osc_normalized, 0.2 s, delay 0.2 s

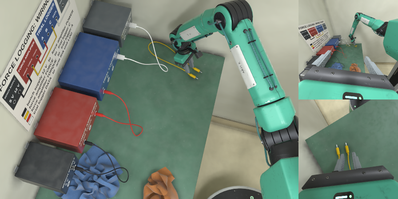R 243 -738 885, -24 23 -94, 67 74 0, 25. L 526 72 1347, -21 -95 -24, -90 28 -33, 110. Camera 523 45 2266, -5 -42 -90, -99 12 0

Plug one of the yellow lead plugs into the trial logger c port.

[-0.040, 0.021, -0.117, 0.009, 0.003, 0.020, 0.55, 0.003, -0.002, -0.001, 0.000, 0.000, 0.000, -1.00]
